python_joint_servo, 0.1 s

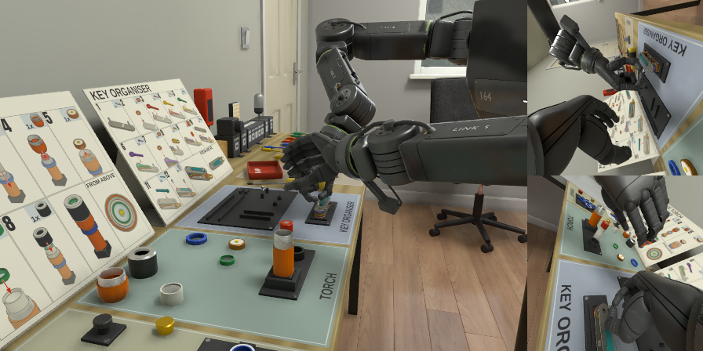R joints 95 35 -121 121 36 -54 86, 459 -58 35, 0 0 -100, 91 41 0, 0, tips 15 30 90, 15 47 92, 5 37 59, -8 34 53, -18 33 48. L joints 67 51 -91 114 -1 -6 12, 529 36 115, 81 -33 -48, 23 94 -26, 40, tips 13 -13 105, 18 -66 105, 3 -66 105, -10 -67 102, -23 -68 92. Torso joints 678. Base. Camera 661 693 307, -12 -95 -27, -99 13 -1
right.servo_j([1.655, 0.617, -2.109, 2.120, 0.632, -0.942, 1.501])
right.gripper.move(0.000)
right.move_thumb(0.015, 0.030, 0.090)
right.move_index(0.015, 0.047, 0.092)
right.move_middle(0.005, 0.037, 0.059)
right.move_ring(-0.008, 0.034, 0.053)
right.move_little(-0.018, 0.033, 0.048)
left.servo_j([1.174, 0.894, -1.591, 1.987, -0.021, -0.113, 0.212])
left.gripper.move(0.040)
left.move_thumb(0.013, -0.013, 0.105)
left.move_index(0.018, -0.066, 0.105)
left.move_middle(0.003, -0.066, 0.105)
left.move_ring(-0.010, -0.067, 0.102)
left.move_little(-0.023, -0.068, 0.092)
torso.move(0.678)
base.move(0.000, 0.000, 0.000)

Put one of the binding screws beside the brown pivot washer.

right.servo_j([1.639, 0.613, -2.096, 2.126, 0.613, -0.990, 1.555])
right.move_thumb(0.014, 0.033, 0.090)
right.move_index(0.016, 0.046, 0.091)
left.servo_j([1.173, 0.894, -1.589, 1.988, -0.022, -0.112, 0.212])
left.move_index(0.018, -0.066, 0.106)
left.move_ring(-0.010, -0.066, 0.102)
